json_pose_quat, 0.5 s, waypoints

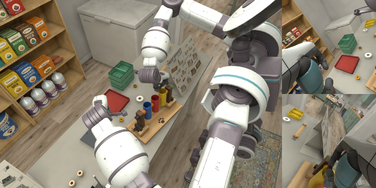R 424 60 1045, -1 -6 -100, -20 -98 6, 1, tips 25 42 133, 27 70 135, 9 56 78. L 539 428 1154, 15 -15 -98, -77 61 -21, 14, tips 24 -34 133, 26 -83 135, 9 -54 93. Base. Camera 73 762 1907, 38 -53 -76, -84 -53 -6
{"right": {"position": [0.424, 0.060, 1.045], "rotation": [0.030, 0.994, -0.103, -0.001], "gripper": 0.001, "thumb": [0.025, 0.042, 0.133], "index": [0.027, 0.070, 0.135], "middle": [0.009, 0.056, 0.078]}, "left": {"position": [0.539, 0.428, 1.154], "rotation": [0.034, -0.432, 0.896, -0.098], "gripper": 0.014, "thumb": [0.024, -0.034, 0.133], "index": [0.026, -0.083, 0.135], "middle": [0.009, -0.054, 0.093]}, "base": [0.000, 0.000, 0.000]}

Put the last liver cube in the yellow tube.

{"right": {"position": [0.422, 0.059, 1.034], "rotation": [0.028, 0.994, -0.110, -0.006], "gripper": 0.000, "thumb": [0.026, 0.047, 0.132], "index": [0.028, 0.065, 0.133], "middle": [0.009, 0.055, 0.079]}, "left": {"position": [0.539, 0.429, 1.154], "gripper": 0.015, "thumb": [0.024, -0.033, 0.133], "index": [0.026, -0.082, 0.135]}}
